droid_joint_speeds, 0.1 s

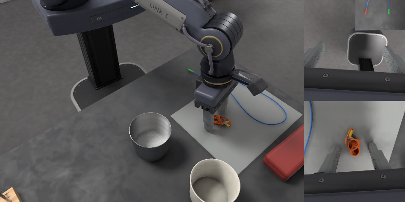R joints -14 81 4 34 -26 63 6, 690 -10 19, 15 5 -99, 32 -95 0, 55. L joints -14 21 -2 91 -20 73 18, 462 192 253, 0 0 -100, 0 -100 0, 110. Torso joints 510. Camera 915 -326 513, -55 33 -77, 54 84 -3

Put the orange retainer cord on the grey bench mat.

[-0.05, -0.18, 0.01, 0.07, 0.02, 0.12, 0.00, 0.50, 0.00, 0.00, 0.00, 0.00, 0.00, 0.00, 0.00, 0.00, 0.000]
